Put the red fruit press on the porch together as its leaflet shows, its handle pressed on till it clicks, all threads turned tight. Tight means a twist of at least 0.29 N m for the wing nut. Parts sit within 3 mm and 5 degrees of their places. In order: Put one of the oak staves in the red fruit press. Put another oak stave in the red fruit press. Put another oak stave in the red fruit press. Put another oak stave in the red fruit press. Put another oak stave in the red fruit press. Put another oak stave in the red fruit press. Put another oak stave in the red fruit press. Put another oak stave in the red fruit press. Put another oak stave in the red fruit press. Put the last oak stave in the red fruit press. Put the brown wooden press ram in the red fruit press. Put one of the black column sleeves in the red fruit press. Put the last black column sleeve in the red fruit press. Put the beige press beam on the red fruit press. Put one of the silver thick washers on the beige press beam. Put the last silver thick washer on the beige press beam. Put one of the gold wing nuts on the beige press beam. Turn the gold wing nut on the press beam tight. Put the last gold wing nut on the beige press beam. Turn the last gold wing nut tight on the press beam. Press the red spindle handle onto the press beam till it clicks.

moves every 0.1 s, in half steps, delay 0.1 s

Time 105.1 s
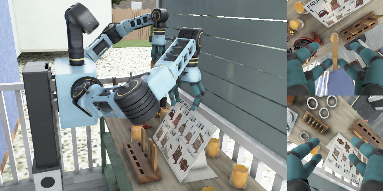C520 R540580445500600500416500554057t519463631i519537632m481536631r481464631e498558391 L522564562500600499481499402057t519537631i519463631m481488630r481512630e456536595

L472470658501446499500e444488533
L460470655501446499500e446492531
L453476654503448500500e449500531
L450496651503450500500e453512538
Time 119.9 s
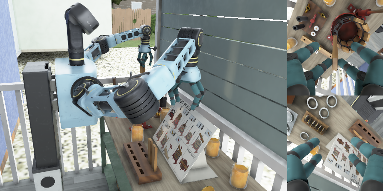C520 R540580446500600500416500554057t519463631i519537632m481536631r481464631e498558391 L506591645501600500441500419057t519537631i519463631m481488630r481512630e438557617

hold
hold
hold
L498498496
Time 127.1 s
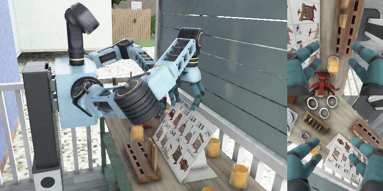C520 R540580445500600500416500554057t519463631i519537632m481536631r481464631e498558391 L515625505499600501406500465057t519536631i519463631m481464631r481536631e483557569

L498550429
L498536468
L497520489
hold
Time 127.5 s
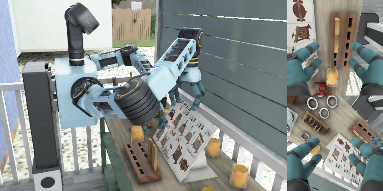C520 R540580445500600500416500554057t519463631i519537632m481536631r481464631e498558391 L515633493500600501405500468057t519536631i519463631m481464631r481536631e485561562

hold
hold
L497520497500502500500
L496542496
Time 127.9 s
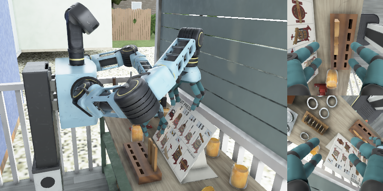C520 R540580445500600500416500554057t519463631i519537632m481536631r481464631e498558391 L515633493500600500405500468057t519536631i519463631m481464631r481536631e485561561

L494556497
L494558497
L496552499
L497544500
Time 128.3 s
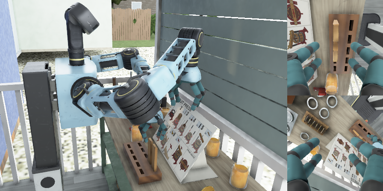C520 R540580445500600500416500554057t519463631i519537632m481536631r481464631e498558391 L515643492500600500405500469057t519536631i519463631m481464631r481536631e486566559

L496528502
hold
hold
hold
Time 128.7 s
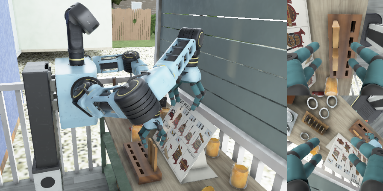C520 R540580445500600500416500554057t519463631i519537632m481536631r481464631e498558391 L515648492500600500405500469057t519536631i519463631m481464631r481536631e487568559

hold
hold
hold
L497498503
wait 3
Lm500507500r500493500
Lm500504502r500496502
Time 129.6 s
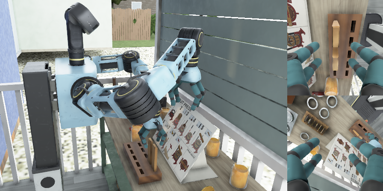C520 R540580445500600500416500554057t519463631i519537632m481536631r481464631e498558391 L515648492500600500405500469057t519536631i519463631m481465631r481535631e487568559

Lm500509499r500491499
Lm500509499r500491499
Lm500510499r500490499
Lm500508499r500492499
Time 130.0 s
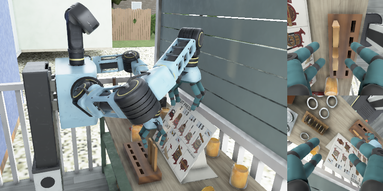C520 R540580445500600500416500554057t519463631i519537632m481536631r481464631e498558391 L515648492500600500405500469057t519536631i519463631m481475630r481525630e487568559

Lm500507499r500493499
Lm500507499r500493499
Lm500507499r500493499
Lm500507499r500493499
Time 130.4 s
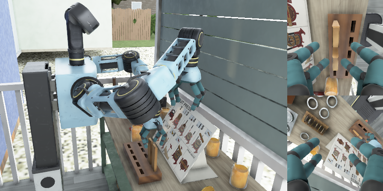C520 R540580445500600500416500554057t519463631i519537632m481536631r481464631e498558391 L515648492500600500405500469057t519536631i519463631m481482630r481518630e487568559

Lm500507499r500493499
Lm500507499r500494499
Lm500507499r500494499
L499496501m500507498r500493498
L499474501
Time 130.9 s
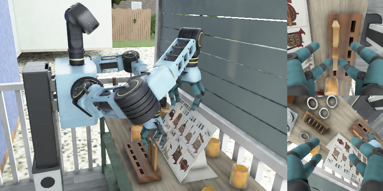C520 R540580445500600500416500554057t519463631i519537632m481536631r481464631e498558391 L515648492500600500405500469057t519536631i519463631m481488629r481513629e487568559

L497448503
L499420513500496500500e491456516
L504406528500486500500
L513410568500472500500
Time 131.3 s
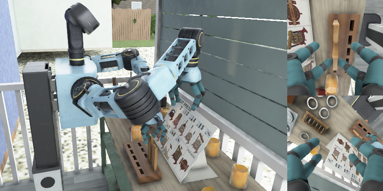C520 R540580445500600500416500554057t519463631i519537632m481536631r481464631e498558391 L515640492500600500405500469057t519536631i519463631m481488630r481512629e486564561

L521422608500456500500
L528436639501442501500
L531442653501434501500
L528446656501426501500
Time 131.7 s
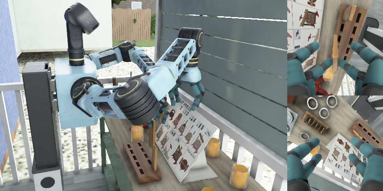C520 R540580445500600500416500554057t519463631i519537632m481536631r481464631e498558391 L519626508501600500415500448057t519536631i519463631m481488630r481512629e481556574

L524448658501420501500e443472589
L519448658501414501500e437472581
L513448658501410501500
L507448658501406501500
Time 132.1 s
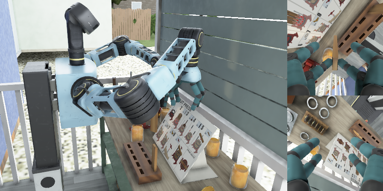C520 R540580445500600500416500554057t519463631i519537632m481536631r481464631e498558391 L523617535500600499447500415057t519536631i519463631m481488630r481512629e471551591

L503448660501404501500
L497448660501404501500
L492448660503404500500e435488546
L485448659503404500500e437490540
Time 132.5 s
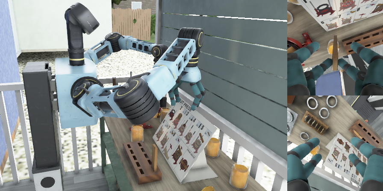C520 R540580445500600500416500554057t519463631i519537632m481536631r481464631e498558391 L524608562500600499501499400057t519536631i519463631m481488630r481512629e459549603

L480448658503406500500e440492534
L475448658501410501500e446498531
L469450658501414501500e451500525
L463450655501418501500e455500521
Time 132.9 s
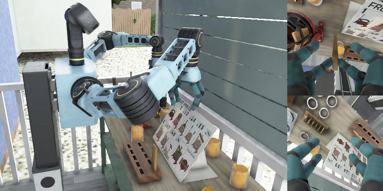C520 R540580445500600500416500554057t519463631i519537632m481536631r481464631e498558391 L522599589501600499554499416057t519536631i519463631m481488630r481512629e447548610

L459452654501424501500e464500515
L457454650501434501500
L457462641503444503500
L466486611503458503500
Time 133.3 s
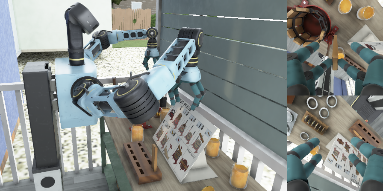C520 R540580446500600500416500554057t519463631i519537632m481536631r481464631e498558391 L515590616501600499586499449057t519536631i519463631m481488630r481512629e439548613

L475510578504470501500
L486518541503482500500
L492510517
L496502504
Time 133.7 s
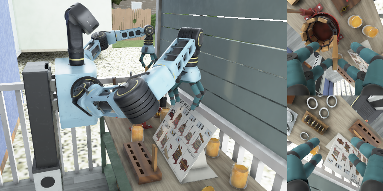C520 R540580446500600500416500554057t519463631i519537632m481536631r481464631e498558391 L511590632500600500595500468057t519536631i519463631m481488630r481512629e437550615

hold
hold
hold
hold
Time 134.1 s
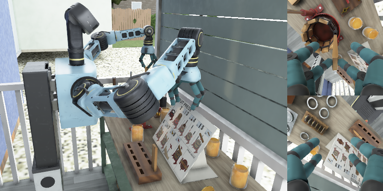C520 R540580446500600500416500554057t519463631i519537632m481536631r481464631e498558391 L511590633500600500595500469057t519536631i519463631m481488630r481512629e437550615

hold
L497500497
hold
hold
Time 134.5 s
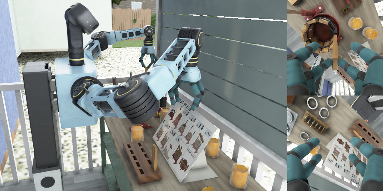C520 R540580446500600500416500554057t519463631i519537632m481536631r481464631e498558391 L511591633500600500595500469057t519536631i519463631m481488630r481512629e437551615

hold
L497516497
L496532496
L496544496
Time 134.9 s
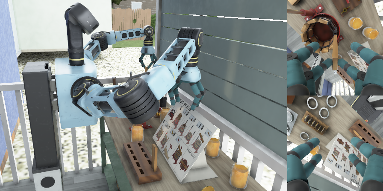C520 R540580446500600500416500554057t519463631i519537632m481536631r481464631e498558391 L511591632500600500595500469057t519536631i519463631m481488630r481512629e437551615

L496546496500502500500
L497538497
L497528497
L497520497
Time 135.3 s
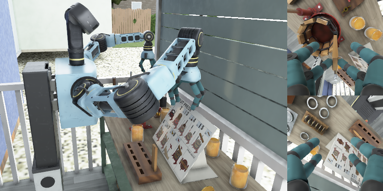C520 R540580446500600500416500554057t519463631i519537632m481536631r481464631e498558391 L511600632500600500595500468057t519536631i519463631m481488630r481512629e436554617

L497518497
L499518499
L499516499
L497510500
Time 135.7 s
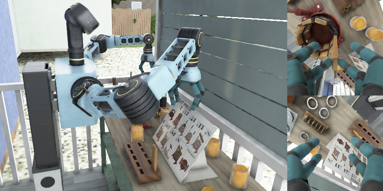C520 R540580446500600500416500554057t519463631i519537632m481536631r481464631e498558391 L511603632500600500595500468057t519536631i519463631m481488630r481512629e435555617

hold
hold
hold
L499524499
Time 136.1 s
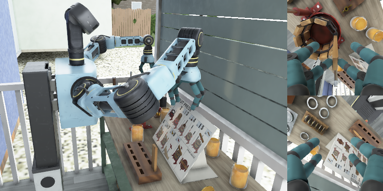C520 R540580446500600500416500554057t519463631i519537632m481536631r481464631e498558391 L510604632500600500595500468057t519536631i519463631m481488630r481512629e435556618

L500550497
L500578497
L499588499
L499582499
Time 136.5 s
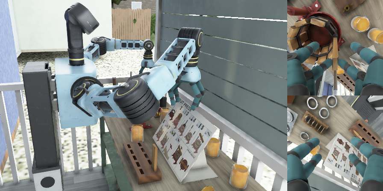C520 R540580446500600500416500554057t519463631i519537632m481536631r481464631e498558391 L511614632500600500595500468057t519536631i519463631m481488630r481512629e435558618

L497568497
L497556497
L496550499
L497546500
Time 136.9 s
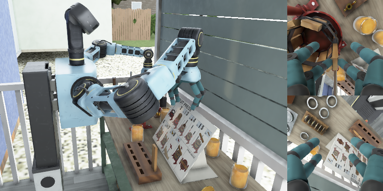C520 R540580446500600500416500554057t519463631i519537632m481536631r481464631e498558391 L511627632500600500595500468057t519536631i519463631m481488630r481512629e435563620

L499540499
L499526499
hold
hold
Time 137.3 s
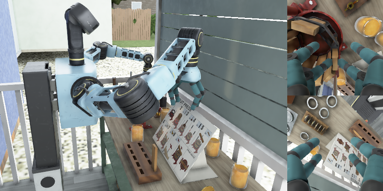C520 R540580446500600500416500554057t519463631i519537632m481536631r481464631e498558391 L511633632500600500595500468057t519536631i519463631m481488630r481512629e436565620

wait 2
Lm500505498r500495498
Lm500502499r500498499
Lt500501500i500499500m500499500r500501500
Lt500504500i500496500m500497500r500503500
Lt500506500i500494500m500495500r500505500
Lt500503500i500497500m500479501r500521501
Lt500498500i500501500m500478501r500521501
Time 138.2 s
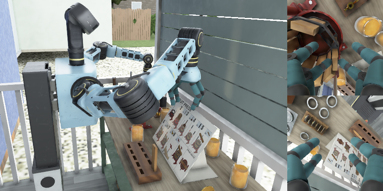C520 R540580446500600500416500554057t519463631i519537632m481536631r481464631e498558391 L511633632500600500595500468065t519541631i519459631m481484630r481516630e436565620

L497494500t500495500i500505500r500517501
L496474499t500496500i500504500
L497448497500498500500
L498412490500496500500
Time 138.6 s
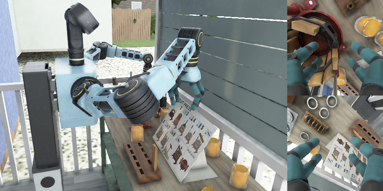C520 R540580446500600500416500554057t519463631i519537632m481536631r481464631e498558391 L511631632500600500595500468058t519537631i519462631m481465631r481535631e435564620

L498386479500494500500
L500374453500490500500r500501500
L499378425500488500500
L500402392500486503500e511454483
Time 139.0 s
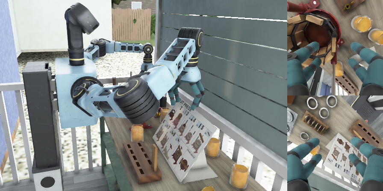C520 R540580446500600500416500554057t519463631i519537632m481536631r481464631e498558391 L511614629501600500596499472057t519537631i519463631m481464631r481535631e434560619

L502430370500484503500e515458481
L502464353499484501500e521464481
L503488346499482501500e528470479
L501508344499482501500
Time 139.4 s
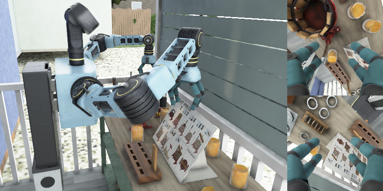C520 R540580446500600500416500554057t519463631i519537632m481536631r481464631e498558391 L512600605501600501598500482057t519537631i519463631m481464631r481536631e437551616

L501520344497480500500
L500530346497480500500
L500536346497480500500e563478460
L500540346497478500500e569476450
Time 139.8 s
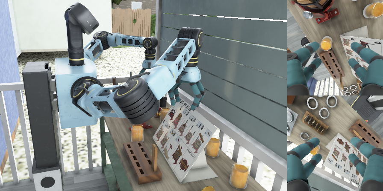C520 R540580446500600500416500554057t519463631i519537632m481536631r481464631e498558391 L513604578500600502600500494057t519537631i519463631m481464631r481536631e445547610

L500540346497478500500e575478441
L500540346497478500500e577480433
L500540346497480500500e579484423
L499542347496480499500e578490414
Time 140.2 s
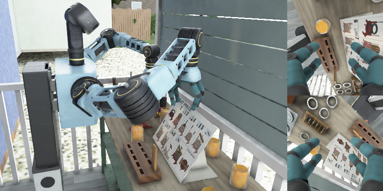C520 R540580445500600500416500554057t519463631i519537632m481536631r481464631e498558391 L514610555500600502600500505057t519537631i519463631m481464631r481536631e455544602

L500542349496482499500e577496405
L500540349496482499500
L500540349497482500500
L499540347497482500500
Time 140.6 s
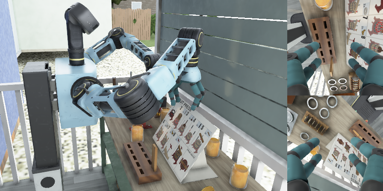C520 R540580445500600500416500554057t519463631i519537632m481536631r481464631e498558391 L515617528499600501599500517057t519537631i519463631m481464631r481536631e469542586

L499542347497484497500
L499544356497486497500
L498548368497490497500
L497552401496492499500
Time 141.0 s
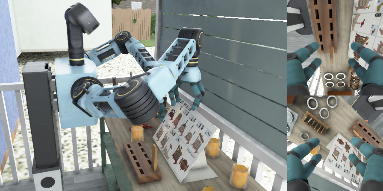C520 R540580445500600500416500554057t519463631i519537632m481536631r481464631e498558391 L516625499499600502596500528057t519537631i519463631m481464631r481536631e480547560

L497550436496494499500
L496536469
hold
hold
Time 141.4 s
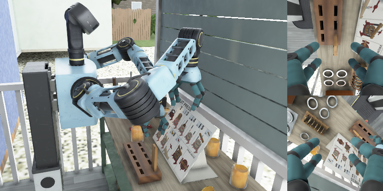C520 R540580445500600500416500554057t519463631i519537632m481536631r481464631e498558391 L516633488499600500595501531057t519537631i519463631m481464631r481536631e483552552

hold
hold
L500522500501500499500
L500542500
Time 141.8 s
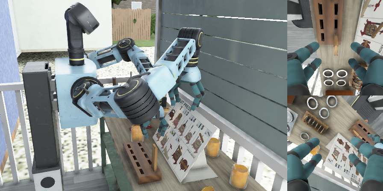C520 R540580445500600500416500554057t519463631i519537632m481536631r481464631e498558391 L516633488500600500595500531057t519537631i519463631m481464631r481536631e483552552

L500558500
L497558500
L497552500499498499500e513542498
L496544502
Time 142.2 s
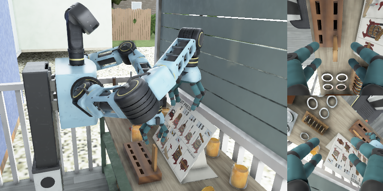C520 R540580445500600500416500554057t519463631i519537632m481536631r481464631e498558391 L516643488500600501595500531057t519537631i519463631m481464631r481536631e485558550

L499528501
hold
hold
hold
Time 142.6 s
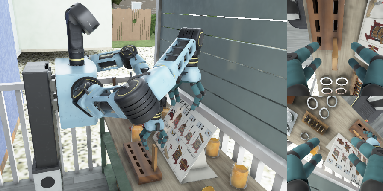C520 R540580445500600500416500554057t519463631i519537632m481536631r481464631e498558391 L516648488500600500595500532057t519537631i519463631m481464631r481536631e485561551

L496498502
hold
Lm500506501r500494501
Lm500507500r500492500
Lm500509499r500491499
Lm500509499r500491499
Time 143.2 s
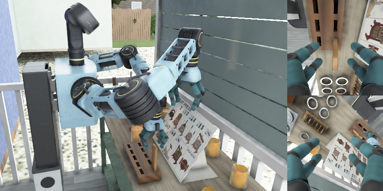C520 R540580445500600500416500554057t519463631i519537632m481536631r481464631e498558391 L516648488500600500595500532057t519537631i519463631m481467631r481532631e485561551

Lm500508499r500491499
Lm500507500r500493499
Lm500507500r500493499
Lm500506500r500493499
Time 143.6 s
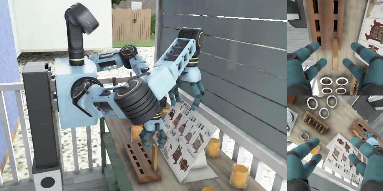C520 R540580445500600500416500554057t519463631i519537632m481536631r481464631e498558391 L516648488500600500595500532057t519537631i519463631m481476630r481523630e485561551

Lm500507499r500494499
Lm500507499r500494499
Lm500507499r500494499
Lm500507499r500494499
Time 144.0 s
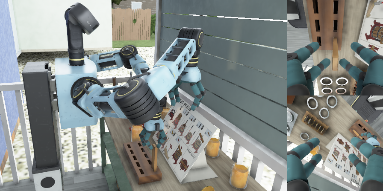C520 R540580445500600500416500554057t519463631i519537632m481536631r481464631e498558391 L516648488500600500595500532057t519537631i519463631m481485629r481515629e485561551

Lm500507499r500494499
Lm500507498r500494499
Lm500507498r500494499
Lr500493498
L497500503
hold
Lm500507497r500494498
hold
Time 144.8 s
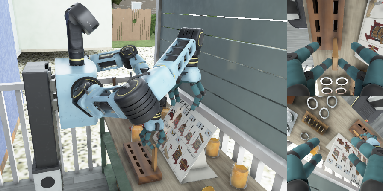C520 R540580445500600500416500554057t519463631i519537632m481536631r481464631e498558391 L516648488500600500595500532057t519537631i519463631m481488630r481512630e485561551

hold
L497476503
L497452503
L500424506
L503410514500502500500
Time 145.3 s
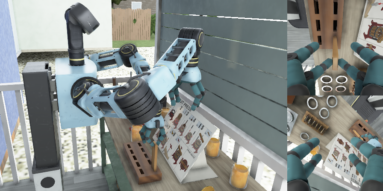C520 R540580445500600500416500554057t519463631i519537632m481536631r481464631e498558391 L516641488500600500595500532057t519537631i519463631m481488630r481512630e484557552

L514402543500504500500
L528402576500504500500
L541406602501506501500
L547412616501508501500
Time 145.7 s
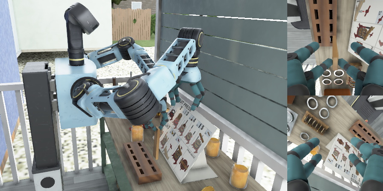C520 R540580445500600500416500554057t519463631i519537632m481536631r481464631e498558391 L521624499501600500596499529057t519537631i519463631m481488630r481513630e481550562

L550416622501508501500
L549418623501508501500
L549418623501510501500
L547420622501510501500
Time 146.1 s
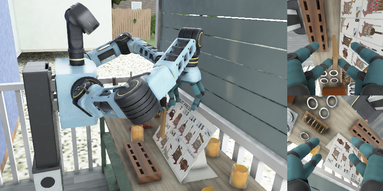C520 R540580445500600500416500554057t519463631i519537632m481536631r481464631e498558391 L529610520500600500597500524057t519537631i519463631m481488629r481513630e477546575

L549418623500510500500
L549420623500508500500
L547422619503506500500
L544428611503506500500
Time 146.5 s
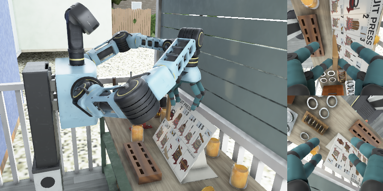C520 R540580445500600500416500554057t519463631i519537632m481536631r481464631e498558391 L538596541500600499598500519057t519537631i519463631m481488629r481513630e473545582

L535440591
L525456567
L511474541
L503488520
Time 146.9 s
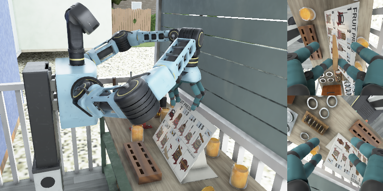C520 R540580445500600500416500554057t519463631i519537632m481536631r481464631e498558391 L544587554500600500599500517057t519537631i519463631m481488629r481513630e473545582

hold
hold
hold
B500503501
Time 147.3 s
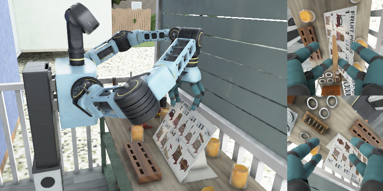C520 R540580445500600500416500554057t519463631i519537632m481536631r481464631e498558391 L544587554500600500599500517057t519537631i519463631m481488629r481513630e473545581

B499514505
B497530509
B496544513
B495553516
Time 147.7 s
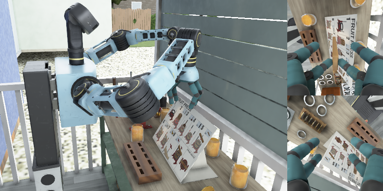C520 R537580457500600501415499553057t519463631i519537632m481536631r481464631e496557403 L538587566500600501598500519057t519537631i519463631m481488629r481513630e466545594

B495557518
B495554517
L501498490500502500500 B496545514
B497532510
